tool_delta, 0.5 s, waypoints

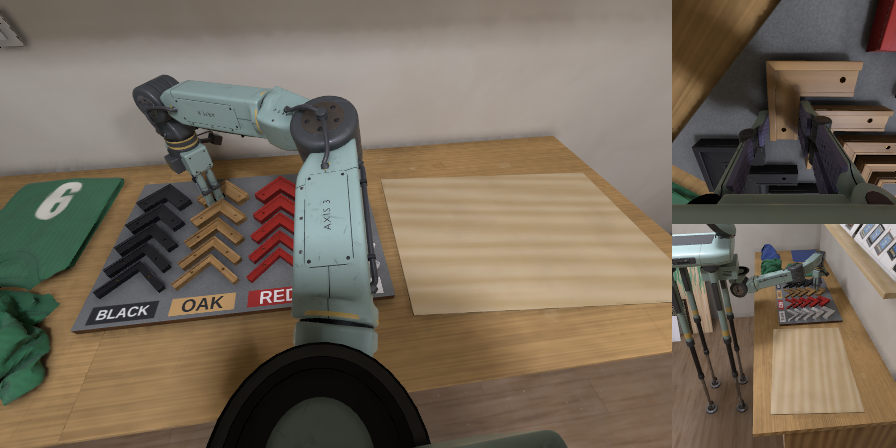R -333 481 509, 0 100 0, 79 0 -62, 35. Base. Head -8 50. Camera 526, 0 77 64, 100 0 0

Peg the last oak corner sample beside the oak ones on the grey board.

R500500500500500500510 B500500500 E500500
